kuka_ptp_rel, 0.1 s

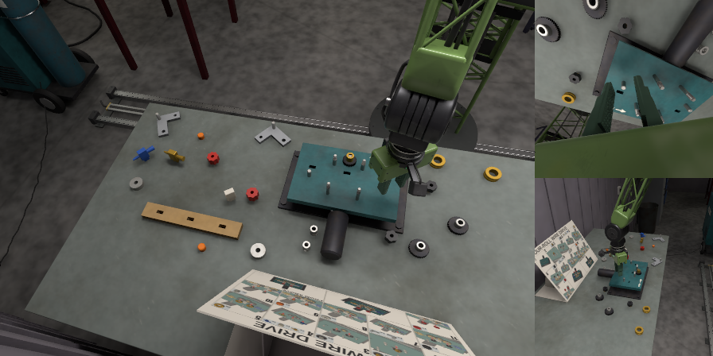R joints -5 50 106 -1 24 -49, 842 73 960, -1 -1 -100, 82 -57 0, 32. Torso joints 816. Base. Camera 1285 132 1648, -40 -37 -84, -56 82 -10

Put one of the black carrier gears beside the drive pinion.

PTP_REL {A1 -1.52, A2 0.81, A3 -1.91, A4 0.14, A5 1.00, A6 1.40}
